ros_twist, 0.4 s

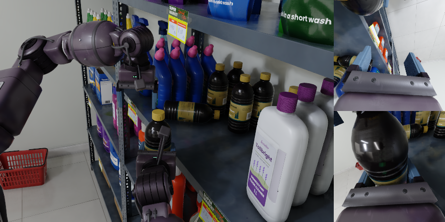R 521 150 53, 42 90 -6, 91 -42 0, 67. L 502 258 154, 2 4 -100, -90 43 0, 83. Camera 257 -483 492, 37 82 -43, 92 -40 3

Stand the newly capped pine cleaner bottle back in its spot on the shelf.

right_twist: {linear: {x: 0.119, y: -0.080, z: 0.101}, angular: {x: -0.01, y: 0.02, z: -0.57}}
right_gripper: {position: 0.061}
left_twist: {linear: {x: 0.088, y: 0.173, z: -0.104}, angular: {x: 0.12, y: -0.17, z: 1.40}}
left_gripper: {position: 0.093}
